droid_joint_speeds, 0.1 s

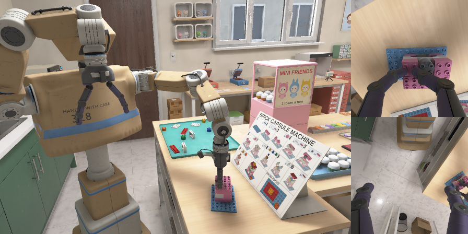R joints 148 -9 -114 71 -84 64 71, 342 -56 418, 0 0 -100, 0 100 0, 126, tips 0 -74 146, 0 74 147. L joints 95 23 -117 60 -68 17 82, 492 302 80, 1 -2 -100, -69 73 -2, 6, tips 0 11 146, 0 -12 147. Torso joints 542. Base. Camera 1003 -283 629, -76 57 -33, 61 79 -4

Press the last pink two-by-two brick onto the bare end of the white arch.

[0.00, 0.01, 0.02, 0.02, -0.01, -0.01, 0.02, 0.00, 0.000, 0.000, 0.000, 0.000, 0.000, 0.000, 0.09, 0.04, 0.04, 0.09, -0.08, 0.00, 0.02, 1.00, 0.000, 0.090, 0.040, 0.000, -0.110, 0.050, 0.000, 0.000, 0.000, 0.00]
